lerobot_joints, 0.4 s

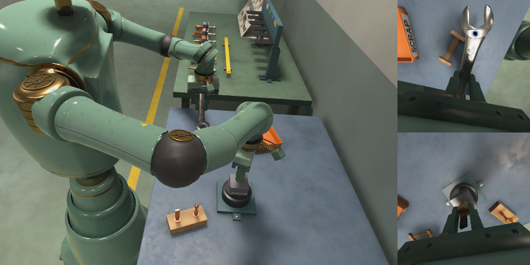R joints 100 40 -109 93 -113 88 -128, 503 -219 121, 0 1 -100, -44 -90 -1, 23. L joints 63 28 -62 109 119 -139 27, 424 116 122, -1 1 -100, -99 10 1, 23. Torso joints 376. Base. Camera 296 -739 740, 11 75 -65, 99 -10 5
{"right_j1.pos": 99.8, "right_j2.pos": 40.2, "right_j3.pos": -108.7, "right_j4.pos": 93.3, "right_j5.pos": -112.7, "right_j6.pos": 87.8, "right_j7.pos": -127.6, "right_grip.pos": 21, "left_j1.pos": 62.7, "left_j2.pos": 28.2, "left_j3.pos": -62.5, "left_j4.pos": 108.7, "left_j5.pos": 118.6, "left_j6.pos": -138.9, "left_j7.pos": 26.8, "left_grip.pos": 21, "t1.pos": 376.3, "forward.pos": 0.0, "left.pos": 0.0, "turn_left.pos": 0.0}

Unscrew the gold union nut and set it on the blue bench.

{"right_j1.pos": 101.9, "right_j2.pos": 40.0, "right_j3.pos": -111.4, "right_j4.pos": 93.7, "right_j5.pos": -110.4, "right_j6.pos": 85.5, "right_j7.pos": -157.5, "right_grip.pos": 0, "left_j1.pos": 62.8, "left_j2.pos": 28.2, "left_j3.pos": -62.5, "left_j4.pos": 108.7, "left_j5.pos": 118.7, "left_j6.pos": -138.9, "left_j7.pos": 26.8, "left_grip.pos": 0, "t1.pos": 376.5, "forward.pos": 0.0, "left.pos": -0.1, "turn_left.pos": 0.0}
